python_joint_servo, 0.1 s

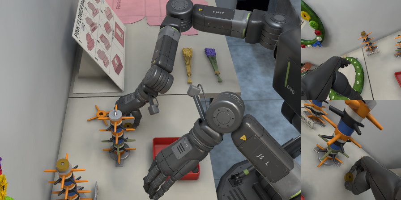R joints 100 44 -99 101 51 -76 84, 591 -220 17, 0 0 -100, 94 -34 0, 15, tips 15 26 124, 15 67 125, 7 45 63, -10 43 56, -22 42 51. L joints 102 31 -61 90 61 -99 49, 599 146 239, 0 0 -100, -100 0 0, 96, tips 15 12 123, 21 -106 124, 4 -106 125, -13 -107 122, -28 -104 102. Torso joints 185. Camera 811 560 973, -25 -65 -72, -93 37 -1
right.servo_j([1.741, 0.773, -1.719, 1.763, 0.899, -1.321, 1.473])
right.gripper.move(0.015)
right.move_thumb(0.015, 0.026, 0.124)
right.move_index(0.015, 0.067, 0.125)
right.move_middle(0.007, 0.045, 0.063)
right.move_ring(-0.010, 0.043, 0.056)
right.move_little(-0.022, 0.042, 0.051)
left.servo_j([1.779, 0.538, -1.059, 1.562, 1.059, -1.721, 0.853])
left.gripper.move(0.096)
left.move_thumb(0.015, 0.012, 0.123)
left.move_index(0.021, -0.106, 0.124)
left.move_middle(0.004, -0.106, 0.125)
left.move_ring(-0.013, -0.107, 0.122)
left.move_little(-0.028, -0.104, 0.102)
torso.move(0.185)

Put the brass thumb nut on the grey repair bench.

right.servo_j([1.741, 0.773, -1.718, 1.763, 0.900, -1.322, 1.472])
right.gripper.move(0.001)
right.move_thumb(0.015, 0.027, 0.124)
right.move_index(0.015, 0.066, 0.125)
right.move_middle(0.007, 0.044, 0.063)
right.move_ring(-0.010, 0.044, 0.055)
right.move_little(-0.021, 0.042, 0.051)
left.servo_j([1.778, 0.538, -1.060, 1.561, 1.059, -1.721, 0.852])
